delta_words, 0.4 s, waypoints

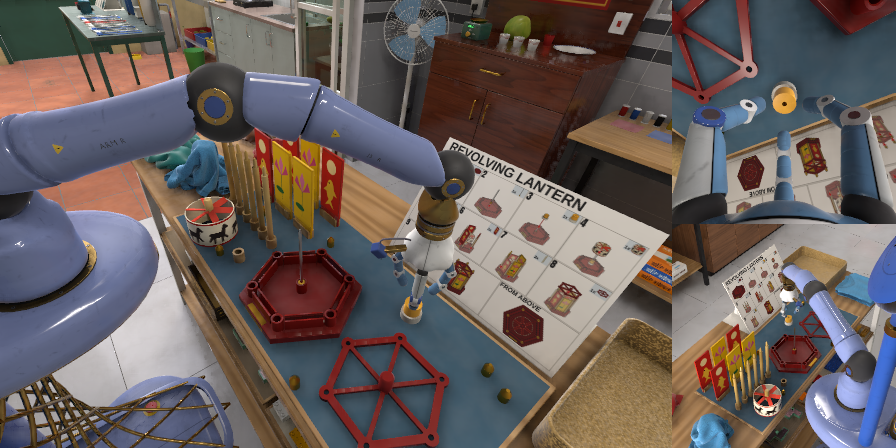R 173 509 451, 0 100 0, 34 0 94, 49, tips 0 -32 146, 28 17 146, -28 16 146. Base. Camera 1396, 2 62 79, 100 -4 0

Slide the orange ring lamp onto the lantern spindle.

R right 1 down 38 away 1 close 6t500504500i497498500m503499500 B500500500
